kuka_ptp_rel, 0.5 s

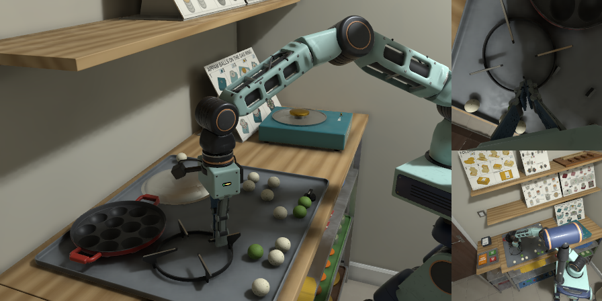R joints -58 58 30 62 -28 67 11, 225 613 43, 0 0 -100, 97 -26 0, 3. Torso joints 352. Base. Camera -445 1084 595, 74 -55 -39, -60 -80 -2

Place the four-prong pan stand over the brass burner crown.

PTP_REL {A1 0.07, A2 -1.72, A3 0.40, A4 -0.85, A5 0.73, A6 2.41, A7 -0.49}
GRIP(0.0)
